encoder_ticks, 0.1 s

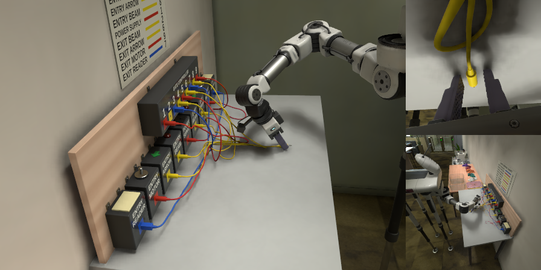R joints 60 99 -105 121 108 -98 -145, 547 -59 17, -47 -20 -86, 39 -92 0, 28. Torso joints 640. Base. Camera 516 1052 643, 24 -85 -47, -97 -23 -8
2729,3175,850,3422,3278,938,400,28,640,0,0,2048

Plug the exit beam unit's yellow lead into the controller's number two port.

2729,3175,850,3422,3278,938,400,0,640,0,0,2048
